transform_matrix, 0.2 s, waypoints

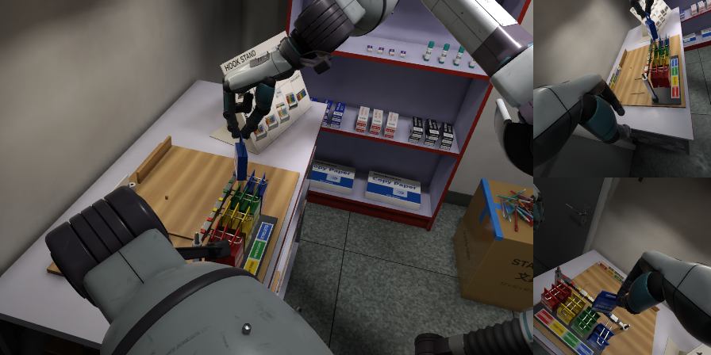R 686 -38 321, 8 7 -99, 97 23 9, 0, tips 21 51 153, 25 68 155, 9 56 79. L 711 332 252, 0 0 -100, -57 82 0, 11, tips 21 -36 153, 23 -81 155, 9 -54 93. Base. Camera 482 660 756, 16 -78 -60, -96 -26 8
right matrix: -0.231 0.970 0.081 0.686 0.972 0.226 0.069 -0.038 0.049 0.095 -0.994 0.321; gripper: 0.000; thumb: 0.021 0.051 0.153; index: 0.025 0.068 0.155; middle: 0.009 0.056 0.079
left matrix: -0.818 -0.575 0.003 0.711 -0.575 0.818 -0.001 0.332 -0.001 -0.003 -1.000 0.252; gripper: 0.011; thumb: 0.021 -0.036 0.153; index: 0.023 -0.081 0.155; middle: 0.009 -0.054 0.093
base: 0.000 0.000 0.000

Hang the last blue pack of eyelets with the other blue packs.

right matrix: -0.071 0.994 0.077 0.635 0.996 0.067 0.056 -0.069 0.050 0.081 -0.995 0.317; thumb: 0.022 0.058 0.150; index: 0.026 0.059 0.152; middle: 0.009 0.055 0.080
left matrix: -0.818 -0.575 0.003 0.711 -0.575 0.818 0.000 0.332 -0.002 -0.001 -1.000 0.252; gripper: 0.012; thumb: 0.022 -0.035 0.153
